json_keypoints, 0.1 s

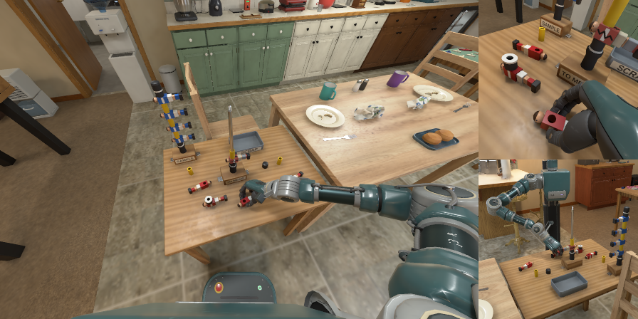R 413 -27 22, -22 33 -92, 84 54 -1, 21, tips 15 28 125, 24 63 125, 6 64 126, -10 43 56, -22 42 51. Base. Head 0 51. Camera 129 -3 653, 62 1 -78, 1 -100 0
{"arm": {"points": [439.2, -67.0, 132.0, 395.6, -37.8, 22.1, 430.0, -16.0, 21.9], "thumb": [14.8, 27.7, 124.9], "index": [23.8, 63.4, 125.5], "middle": [6.5, 63.6, 125.8], "ring": [-10.2, 42.8, 56.1], "little": [-21.5, 41.9, 51.0]}, "base": [0.0, 0.0, 0.000], "head": [0.007, 0.894]}

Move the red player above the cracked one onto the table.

{"arm": {"points": [439.5, -66.2, 132.2, 394.6, -38.6, 22.2, 431.5, -15.3, 21.7], "thumb": [14.8, 26.7, 124.9], "index": [23.7, 66.4, 125.5], "middle": [6.5, 66.6, 125.8], "ring": [-10.6, 42.4, 55.7], "little": [-21.2, 41.4, 51.4]}, "base": [0.0, -0.1, 0.000], "head": [0.006, 0.894]}
